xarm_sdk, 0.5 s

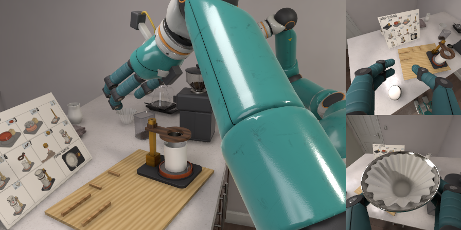R 423 -278 421, 84 31 -45, 35 -94 0, 72, tips 0 -49 145, 12 46 146, -12 35 146. L 421 283 425, 70 -25 -67, -35 -94 -2, 35, tips 0 27 145, 12 -26 147, -12 -26 146. Base. Camera 133 716 579, 40 -85 -35, -91 -42 -1
right.set_servo_cartesian([423.3, -278.0, 420.9, 179.5, -63.5, 20.7])
right.set_gripper_position(488)
right.move_thumb(0.0, -48.8, 145.1)
right.move_index(11.5, 46.2, 146.3)
right.move_middle(-11.5, 35.1, 146.4)
left.set_servo_cartesian([421.2, 283.4, 424.5, -178.6, -47.7, -21.4])
left.set_gripper_position(239)
left.move_thumb(0.0, 26.7, 145.5)
left.move_index(11.5, -25.8, 146.5)
left.move_middle(-11.5, -25.8, 146.4)
base.move(0.0, 0.0, 0.0)

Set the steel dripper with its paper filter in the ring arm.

right.set_servo_cartesian([447.3, -234.3, 371.1, 178.5, -63.3, 30.1])
right.set_gripper_position(387)
right.move_thumb(0.0, -33.2, 144.2)
right.move_index(11.5, 30.7, 145.1)
right.move_middle(-11.5, 22.3, 144.2)
left.set_servo_cartesian([421.4, 283.5, 424.1, -178.6, -47.6, -21.4])
left.set_gripper_position(240)
left.move_thumb(0.0, 26.7, 145.3)
left.move_index(11.5, -26.3, 146.8)
left.move_middle(-11.5, -25.9, 146.3)
base.move(0.1, -0.2, 0.0)
